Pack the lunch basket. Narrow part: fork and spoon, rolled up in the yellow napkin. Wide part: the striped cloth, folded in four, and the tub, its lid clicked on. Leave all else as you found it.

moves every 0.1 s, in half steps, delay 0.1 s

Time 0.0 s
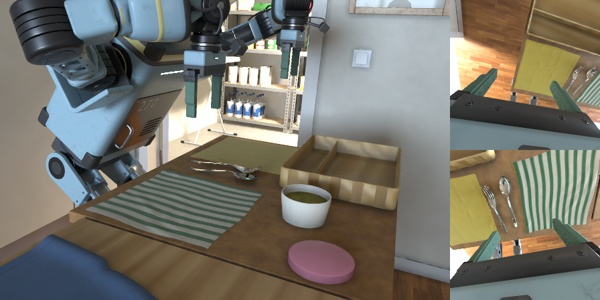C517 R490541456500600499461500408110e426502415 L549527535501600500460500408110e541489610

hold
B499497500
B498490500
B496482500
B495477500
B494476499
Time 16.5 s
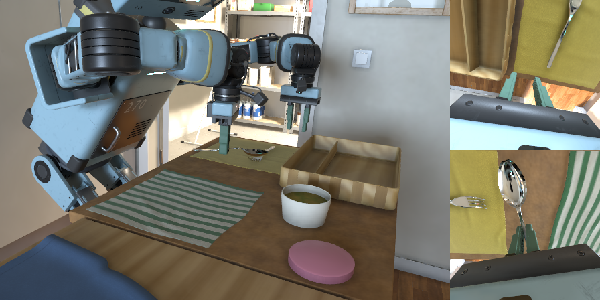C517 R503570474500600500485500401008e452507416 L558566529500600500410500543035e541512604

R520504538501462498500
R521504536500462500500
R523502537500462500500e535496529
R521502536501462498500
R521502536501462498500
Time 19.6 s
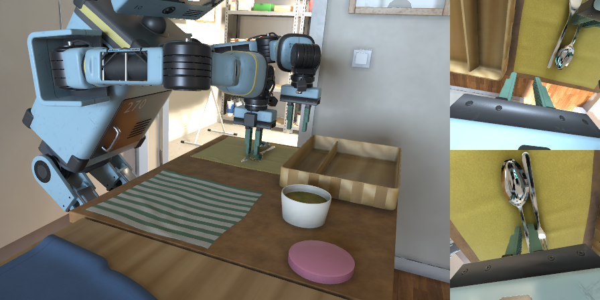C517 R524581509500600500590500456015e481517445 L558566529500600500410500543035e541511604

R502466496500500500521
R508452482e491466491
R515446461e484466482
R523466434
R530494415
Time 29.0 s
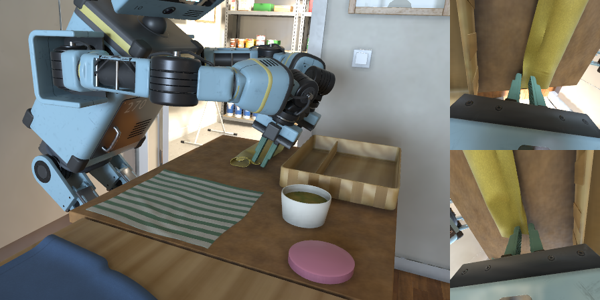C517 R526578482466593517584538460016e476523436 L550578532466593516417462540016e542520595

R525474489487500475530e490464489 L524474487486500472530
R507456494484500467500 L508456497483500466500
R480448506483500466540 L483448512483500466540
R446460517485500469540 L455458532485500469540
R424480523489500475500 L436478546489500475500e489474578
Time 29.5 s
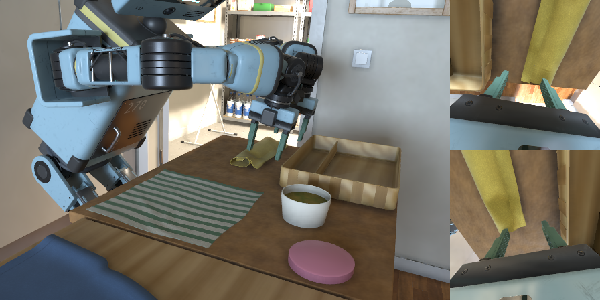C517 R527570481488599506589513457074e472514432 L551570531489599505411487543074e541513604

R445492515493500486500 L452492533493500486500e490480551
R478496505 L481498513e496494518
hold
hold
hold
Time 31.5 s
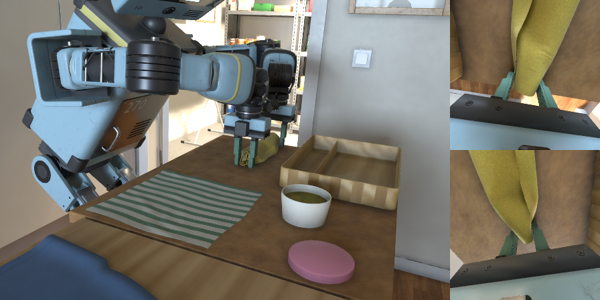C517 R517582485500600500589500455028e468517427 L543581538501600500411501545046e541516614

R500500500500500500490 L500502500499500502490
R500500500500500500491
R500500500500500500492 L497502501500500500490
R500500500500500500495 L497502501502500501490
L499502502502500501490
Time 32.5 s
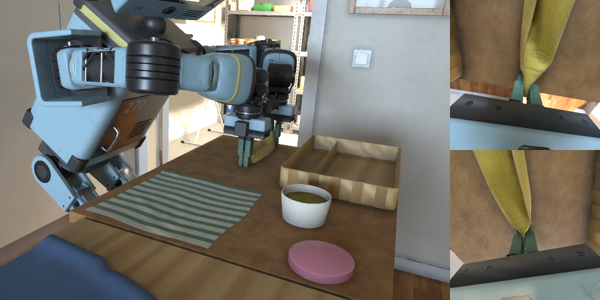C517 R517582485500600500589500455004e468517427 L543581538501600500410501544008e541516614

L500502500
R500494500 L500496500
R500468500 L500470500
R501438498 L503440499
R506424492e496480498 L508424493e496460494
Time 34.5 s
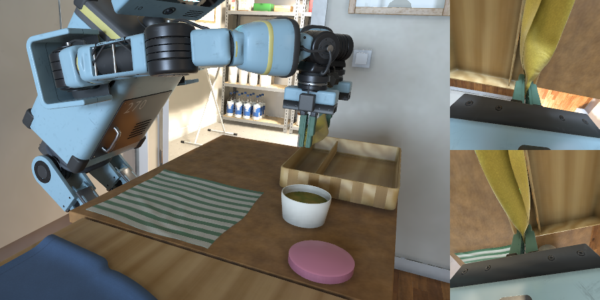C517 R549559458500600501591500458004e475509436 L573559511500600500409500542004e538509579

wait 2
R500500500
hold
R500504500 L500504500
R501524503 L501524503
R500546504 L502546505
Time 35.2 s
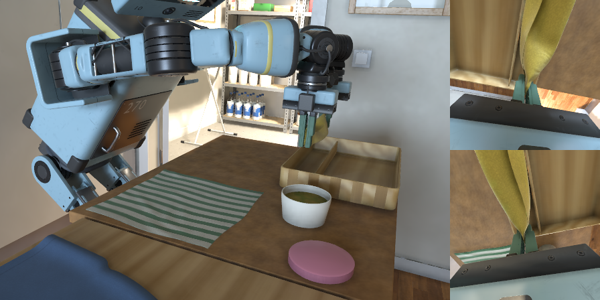C517 R549559458500600500591500458004e474509436 L573559511500600500409500542004e538509579

R500558504 L502556505
R500554504 L501554503500502500500
R501548503 L501548503
R500542500500502500500 L502542501
R500540500 L500538500
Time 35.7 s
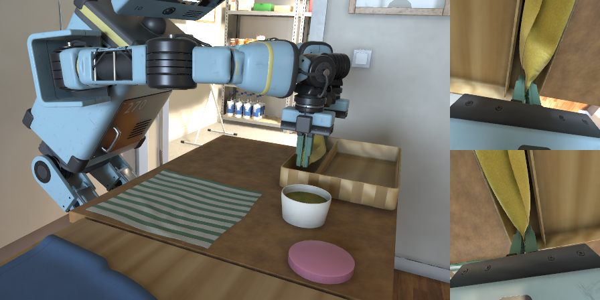C517 R549572459500600500591500458004e475516435 L574572512500600500410500543004e539516581

R500536500500500500519 L500536500500500500519e501512498
R500524500 L500524500
hold
R499500497 L501500503
R498496495 L504494506
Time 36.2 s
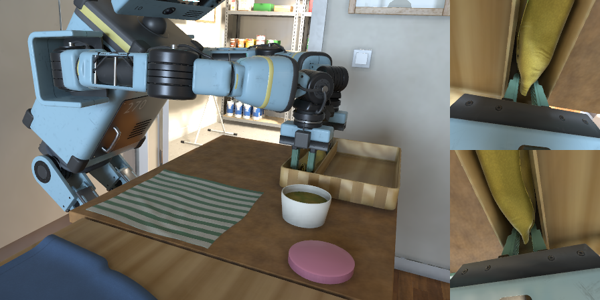C517 R549579459500600500590500457023e475520435 L574580512500600500410500543023e539519581

R494486489 L508482512
R492474483 L508466517
R494460484 L508442517
R495450491 L502428510500498500517
R494438495e491466496 L495430498500492500500
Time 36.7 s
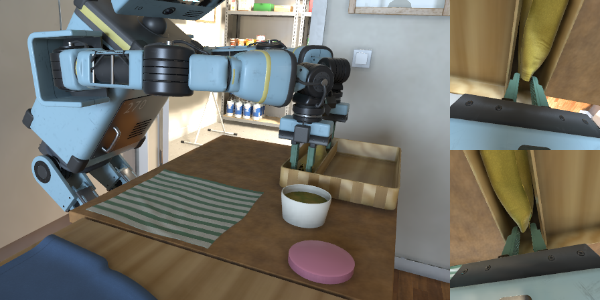C517 R548574456500600500590500457023e474518433 L576572515500600500410500543023e540516583

R489434500500502500517e493458497 L482446487500484500500e493466490
R480448506500510500500e488466492 L474468480502472501500
R469468515500520500500e483482484 L469484475500464500500
R458488520499528502500e476494476 L464498473500462500500
R453496522500530500500e473494472 L464498473500462500500
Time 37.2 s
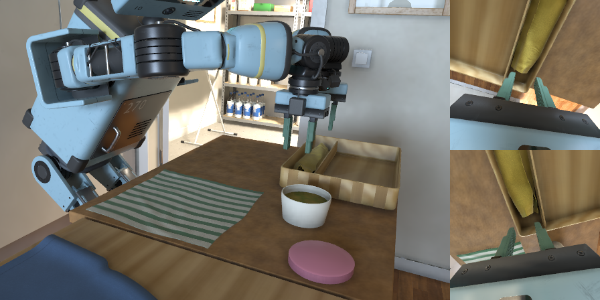C517 R543561457500600500587500451040e470510431 L571560512500600500403500525040e538509582

R449498525500530500500e474492475 L462500472500462500500
R448500527502530501500e473490477 L463500470500462500500
R449502525501530503500 L463502470502462501500
R450500523502530501500 L465498471500460500500
R449500525500530500500 L462502472500462500500
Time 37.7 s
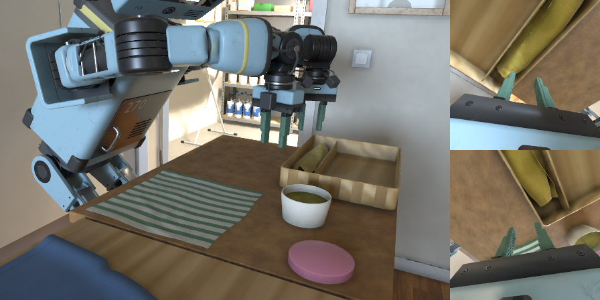C517 R530560464500600500570500428040e463507424 L561560504500600500401500490040e537507577

R449498525500530500500 L462500472500462500500
R449500525499532502500 L462500472500462500500
R449500525501532503500e481488489 L463500470500462500500
R449500525502530501500 L465500471499462502500
R449500525500530500500 L462500472499462502500e488490477
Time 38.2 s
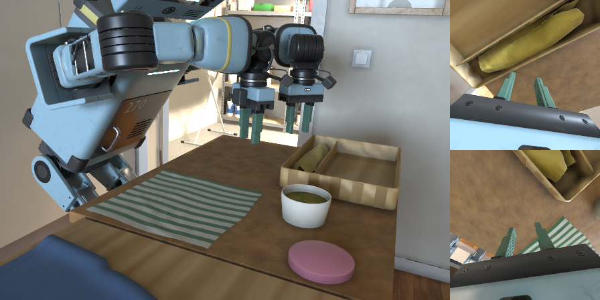C517 R516560470500600500547500412040e457506420 L551560496501600500410501455040e534506572

R449500525500530500500 L465498471500460500500
R449500525501530503500 L463500470500462500500
R450500523501530503500 L464500473500462500500
R450500523500530500500 L462500472500462500500
R449500525500530500500e488488497 L462500472500462500500
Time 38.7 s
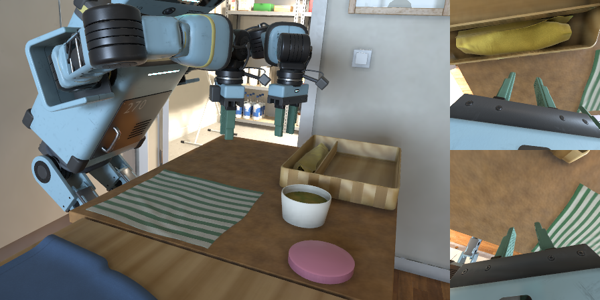C517 R503560477500600500520500402040e453504418 L541560489500600500432500427040e531504565

R449500525502530501500e487482499 L463500470500462500500
R449500525502530501500e489484500 L465500471500462500500
R449500525499532502500 L465500471500460500500
R449498525499532502500 L465500471500460500500
R453500522500528500500 L466500474500464500500
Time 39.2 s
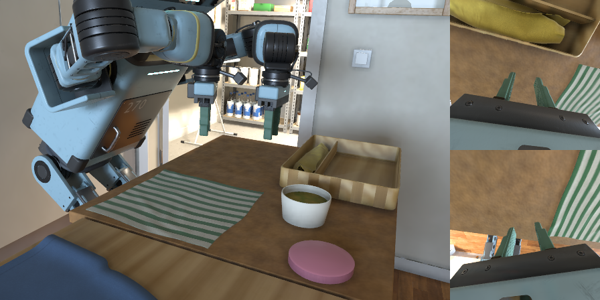C517 R490560483500600500495500400040e450500417 L532560482500600500459500409040e527503558

R470500513500516500500 L479498484500478500500e486492483
R489500504502506501500 L492500494
hold
R502500501
hold
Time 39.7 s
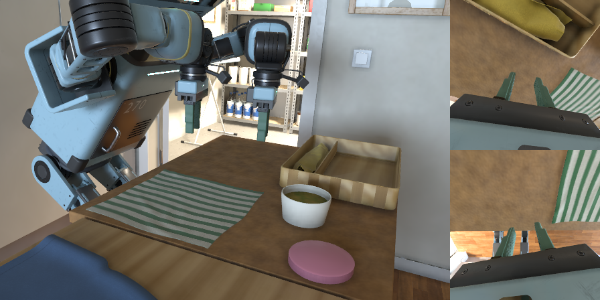C517 R482560487500600500478500402040e449499417 L526560477500600500479500402040e524502554

hold
B501498498
B504493491
B508486482
R500502496500500500500 B512479473
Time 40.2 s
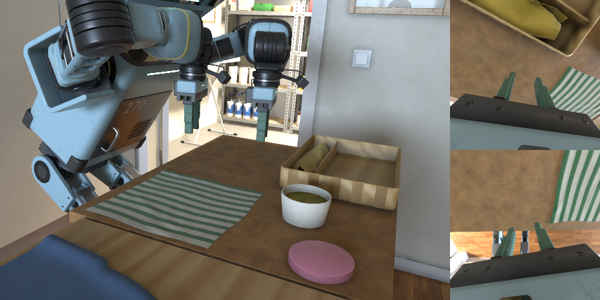C517 R481560484500600500477500403040e448499415 L525560474500600500477500403040e524502552

B516473466
B518469461
B519466458
B519466457
B518467459
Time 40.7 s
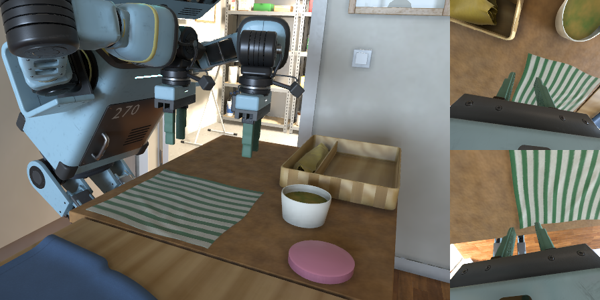C517 R473560457500600500464500407040e432499396 L515560441500600500464500407040e524502521

B517471463
B514476469
L501498503 B510482477
B506489486
hold
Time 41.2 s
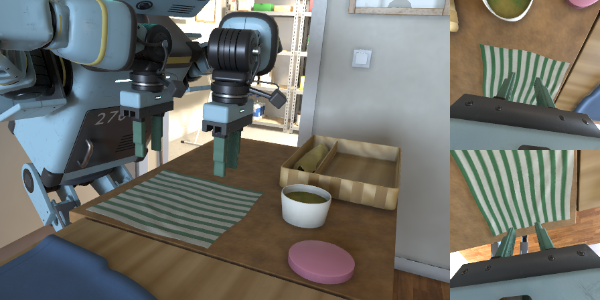C517 R463560435500600500453501412040e413499378 L503560414500600500453500412040e521502491

hold
hold
hold
hold
hold
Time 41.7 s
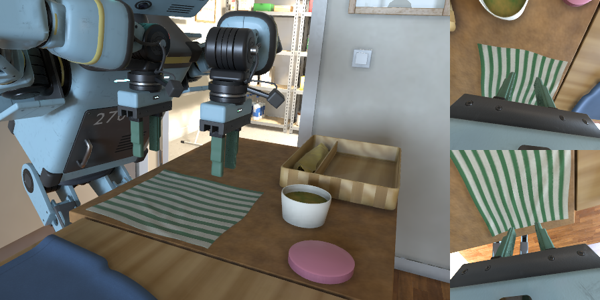C517 R462560435500600500453500412040e412499377 L502560414500600500453500412040e520502489

hold
R502538501500500500497 L503538499500500500497
R503574499500502500500 L503574499500502500500
R503580499 L501580498
R503560499 L503560499
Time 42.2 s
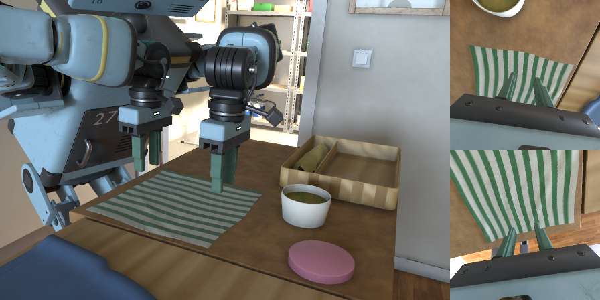C517 R463570435500600500452500412037e414503376 L503570414500600500452500412037e521506488

R500544500 L500544500e502518496
R500534500 L500536500
R500532500e508510501 L500532500
R500528500 L500528500
R500516500 L500516500
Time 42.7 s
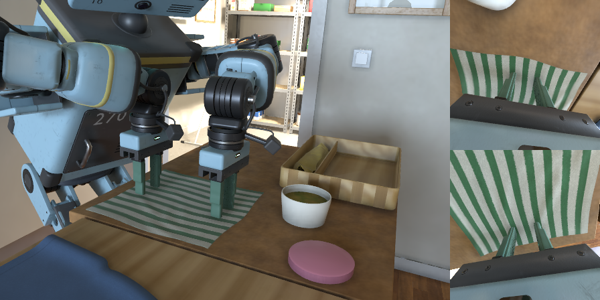C517 R463581435500600500452500412037e416510376 L503581414500600500452500412037e522512487

R500508500 L500510500
hold
hold
hold
R498506499502500501490 L500506500500500500490
R499504497502500501490 L499504497500500500490
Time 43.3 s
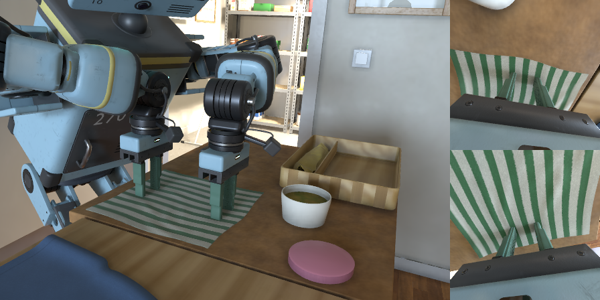C517 R463581435500600500452500412036e417510376 L503581414500600500452500412036e522513487

R499504497500500500490 L499504497500500500490
R499504497500500500490 L499504497502500501490
R498504495500500500490 L499504497502500501490
R498504495502500501491 L499504497500500500491
R499504497500500500492 L499504497500500500495
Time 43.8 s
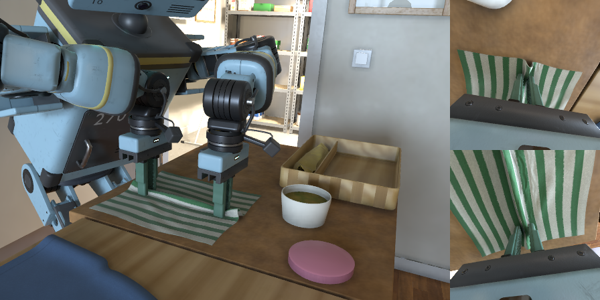C517 R463581434500600500452500412010e416510375 L502581413500600500452500412008e521513486

hold
L500504500
hold
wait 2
Re500522496
Re495540491
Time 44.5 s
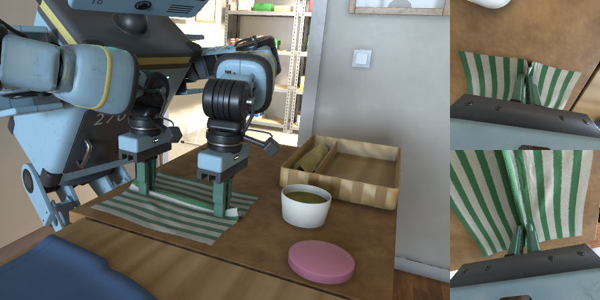C517 R463581434501600500452500412008e416510375 L502581413500600500452500412006e521513486

R499500497499500502500e500538496 L500500500499500502500
R495476491490500507500 L497476492490500507500
R491446485482500511500 L494446484480500511500
R489426482477500512500e517436516 L492426479477500512500e520466524
R486424478477500512500e509428519 L488424477477500512500e514464517
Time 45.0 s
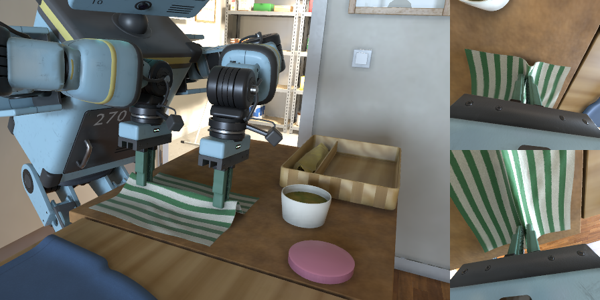C517 R461574432495599491452490413008e417512376 L501574411495599491452489413006e524511489

R486426474480500511495e501434518 L484426473479500512500
R485430471482500511500 L485428469482500511500
R483432466482500511500 L483432466482500511500
R479436460482500511500 L479436460480500511500
R474444451480500511500 L474444451481500509500
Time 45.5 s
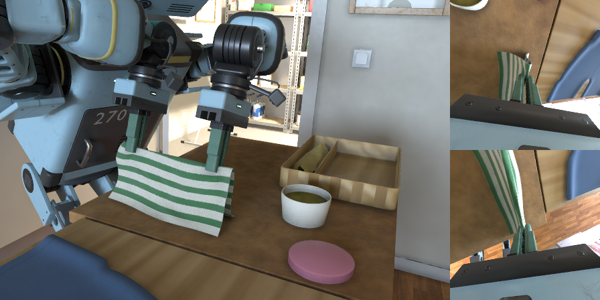C517 R457555424486595473454469416002e417496379 L497554403485595473454469417007e525504492

R470458449480500511500 L471458447482500510500
R482490485485500509490 L485490484485500509500
R501522531490500507500 L503522532489500506500e550508545
R517536560490500507500e586490539 L520536562489500506500e569508566
R523536565489500506500 L524536568490500507500e566510572
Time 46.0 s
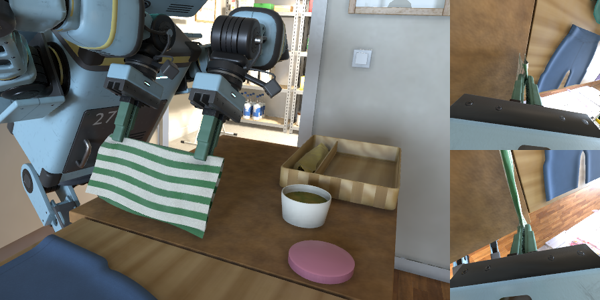C517 R453551422478589460457455422002e417492381 L493551400478589460457455422007e527505494

R529532563489500506500 L528532565490500507500
R530530560490500507500 L531532562490500507500
R531532558490500507500 L533536559489500506500
R528540554489500506500e584528562 L530540555486500507500
R526546549486500507500e579536562 L527546552485500509500
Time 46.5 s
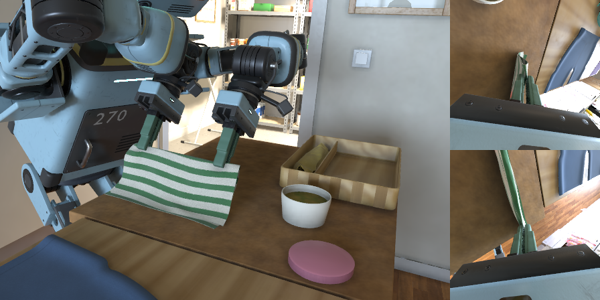C517 R461560438473583451460444427002e442492396 L501560416473583451460444427007e543510513

R525550546486500507500 L525550546488500508500
R523548541486500507500 L521550540488500508500
R519544535489500506500 L519544535488500508500
R515540529490500507500 L516540532489500506500e514530548
R514538526491500505500 L514538528491500505500
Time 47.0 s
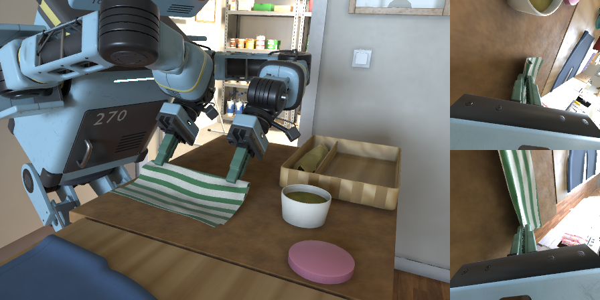C517 R467573449468574441464433435002e460501413 L507572428468574441464433435007e551522530

R514530526492500503500 L514530526494500504500
R514520526495498502512e522534530 L516522527497500503507
R511510520e513534510 L511510518
R505504509e503524497 L503502508
R503498503e502510496 L501496503
